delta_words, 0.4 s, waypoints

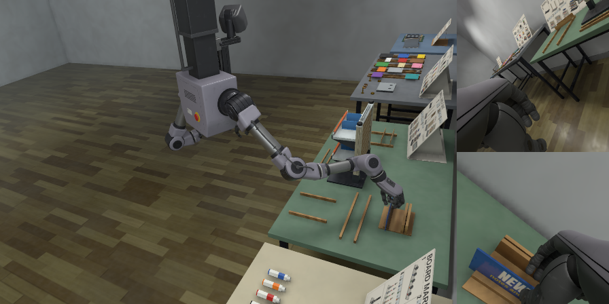R 604 1021 1235, 0 100 0, 87 0 -49, 22, tips 15 28 124, 22 65 125, 5 65 126, -11 40 66, -27 38 60. L -10 1011 2018, 16 96 22, -89 24 -39, 27, tips 15 -26 124, 22 -68 125, 5 -67 125, -11 -40 66, -27 -38 59. Base. Camera 1095, -5 49 87, 99 10 0

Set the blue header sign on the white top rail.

R down 19 near 1 tipaway 0 open 1t500500500i500500500m500500500r500500500l500500500 L right 0 open 1t500500500i500500500m500500500r500500500l500500500 B500500500
